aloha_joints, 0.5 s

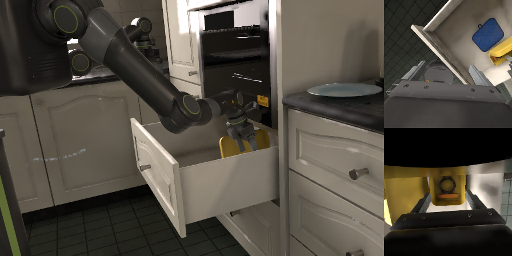R joints 17 34 69 22 -75 37, 530 -519 674, 20 -21 -96, -68 -73 1, 87. L joints 66 -22 54 -3 -116 32, 593 -92 936, 0 0 -100, 0 -100 0, 110. Torso joints 675. Camera -586 -838 1109, 87 42 -27, 41 -91 -9
[1.145, -0.390, 0.941, -0.045, -2.021, 0.559, 1.00, 0.290, 0.587, 1.197, 0.382, -1.303, 0.643, 0.79, 0.675]

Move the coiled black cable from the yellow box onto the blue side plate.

[1.145, -0.390, 0.942, -0.045, -2.022, 0.559, 1.00, 0.341, 0.566, 1.040, 0.366, -1.193, 0.626, 0.79, 0.675]
